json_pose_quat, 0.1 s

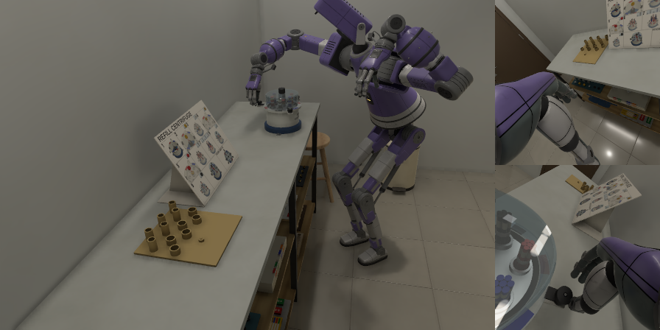R 533 -269 141, 0 0 -100, 69 73 0, 29, tips 9 24 124, 24 69 125, 6 68 125, -10 40 65. L 331 400 340, 0 0 -100, -92 -39 0, 96, tips 15 12 123, 21 -106 124, 4 -106 125, -13 -107 122. Base. Camera 1119 1519 731, -25 -86 -45, -95 31 -7
{"right": {"position": [0.533, -0.269, 0.141], "rotation": [0.002, 0.369, 0.929, -0.001], "gripper": 0.029, "thumb": [0.009, 0.024, 0.124], "index": [0.024, 0.069, 0.125], "middle": [0.006, 0.068, 0.125], "ring": [-0.010, 0.040, 0.065]}, "left": {"position": [0.331, 0.400, 0.340], "rotation": [0.001, 0.833, -0.553, 0.000], "gripper": 0.096, "thumb": [0.015, 0.012, 0.123], "index": [0.021, -0.106, 0.124], "middle": [0.004, -0.106, 0.125], "ring": [-0.013, -0.107, 0.122]}, "base": [0.000, 0.000, 0.000]}

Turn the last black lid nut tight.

{"right": {"position": [0.504, -0.266, 0.141], "rotation": [0.000, 0.369, 0.930, 0.000], "gripper": 0.028, "thumb": [0.016, 0.026, 0.124], "index": [0.024, 0.068, 0.125]}, "left": {"position": [0.330, 0.400, 0.340]}}
